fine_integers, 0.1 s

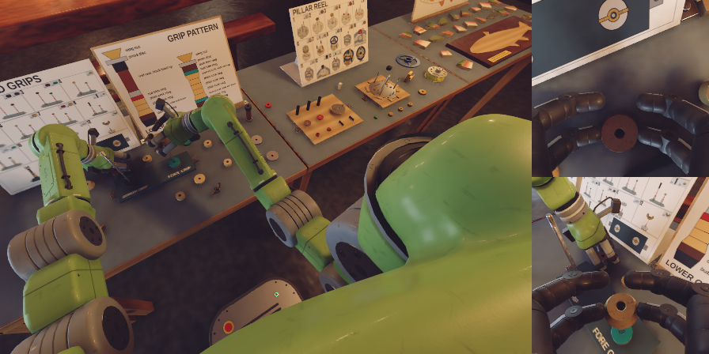R 653 14 957, 56 67 -49, 77 -64 0, 12, tips 18 -17 128, 18 11 127, -18 23 131, -18 -22 131. L 752 183 807, 34 -15 -93, -41 -91 -1, 27, tips 18 22 131, 18 -22 131, -18 -25 131, -18 25 131. Base. Camera 94 -35 1455, 46 -27 -85, -51 -86 0
65317,1366,95679,-21732,-10189,-12636,1200,1843,-1670,12837,1842,1130,12696,-1842,2306,13070,-1842,-2225,13054,75188,18341,80694,29433,-6396,5736,2735,1842,2160,13080,1842,-2175,13072,-1842,-2483,13100,-1842,2479,13079,0,0,0

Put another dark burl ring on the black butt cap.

65287,1355,94501,-21737,-10191,-12632,1157,1843,-1694,12769,1842,1083,12647,-1842,1352,12700,-1842,-1382,12713,75187,18328,80691,29443,-6401,5732,2224,1842,1860,12880,1842,-1775,12772,-1842,-1783,12800,-1842,1779,12779,-18,-1,0
